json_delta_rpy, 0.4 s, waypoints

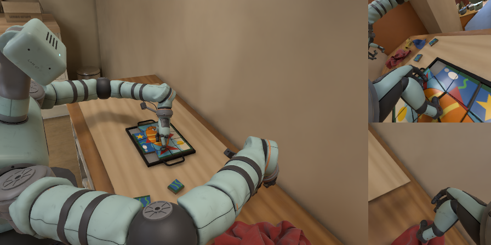R 653 -360 125, 0 1 -100, 100 10 0, 29, tips 13 11 91, 13 68 91, 5 37 62. L 527 33 28, -16 2 -99, 17 99 -1, 28, tips 14 -12 91, 13 -68 92, 6 -38 53. Base. Camera 190 -632 627, 47 70 -54, 86 -50 10

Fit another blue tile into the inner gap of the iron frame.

{"right": {"position": {"x": 0.3, "y": 0.0, "z": 0.0}, "grip": 0.37, "thumb": {"thumb_x": -0.1, "thumb_y": -0.2, "thumb_z": 0.0}, "index": {"index_x": 0.0, "index_y": 0.4, "index_z": 0.0}, "middle": {"middle_x": 0.0, "middle_y": 0.0, "middle_z": 0.1}}, "left": {"position": {"x": -5.5, "y": -6.6, "z": 13.0}, "rotation": {"roll": -0.1, "pitch": 0.1, "yaw": 0.0}, "thumb": {"thumb_x": -0.5, "thumb_y": 0.4, "thumb_z": -1.0}, "index": {"index_x": 0.2, "index_y": 0.4, "index_z": 0.0}, "middle": {"middle_x": 0.0, "middle_y": 1.0, "middle_z": 3.0}}, "base": {"forward": -0.1, "left": 0.1, "turn_left": 0.0}}
